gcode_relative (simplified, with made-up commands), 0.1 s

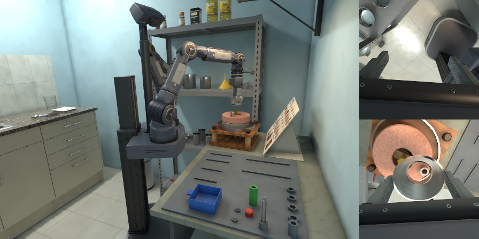R 495 12 298, 0 0 -100, -2 -100 0, 91. L 97 414 210, 0 0 -100, 30 -95 0, 110. Base. Camera 180 -1244 503, -2 97 -25, 100 1 -5

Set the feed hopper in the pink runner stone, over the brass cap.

T1 G91 G1 X1.4 Y10.3 Z-8.5 A-0.3 B0.2 C0.8 S81.1
